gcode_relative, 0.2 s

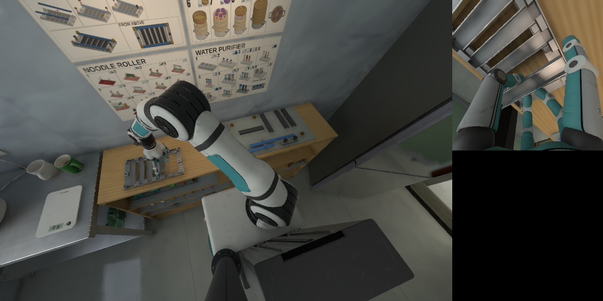R 487 397 876, 0 -1 -100, 1 -100 1, 28, tips 0 -24 146, 90 -29 145, 12 18 146, -13 17 146, -89 -29 146. Base. Camera 7 169 1631, 49 -15 -86, -30 -96 0

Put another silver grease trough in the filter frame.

G91 G1 X-0.3 Y0.4 Z-1.2 A0.5 B0.4 C0.1 S14.0
M100 (middle) 1.1 -0.5 -0.1
M100 (ring) -1.9 -0.3 1.0
